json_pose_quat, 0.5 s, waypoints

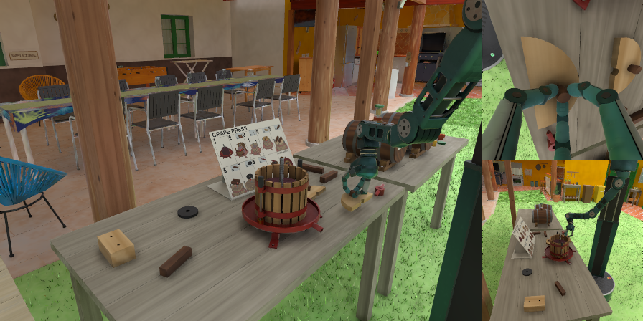R 67 -422 79, 13 -28 -95, -9 -96 27, 15, tips 0 -16 151, 15 8 152, -13 8 151. Base. Camera 787 550 619, -26 -91 -34, -96 28 -1
{"arm": {"position": [0.067, -0.422, 0.079], "rotation": [0.139, 0.987, -0.033, 0.071], "gripper": 0.015, "thumb": [0.000, -0.016, 0.151], "index": [0.015, 0.008, 0.152], "middle": [-0.013, 0.008, 0.151]}, "base": [0.000, 0.000, 0.000]}

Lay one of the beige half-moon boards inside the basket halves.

{"arm": {"position": [0.095, -0.472, 0.149], "rotation": [0.201, 0.971, 0.125, 0.029], "gripper": 0.021, "thumb": [0.000, 0.011, 0.135], "index": [-0.020, -0.012, 0.124], "middle": [0.020, -0.011, 0.124]}}
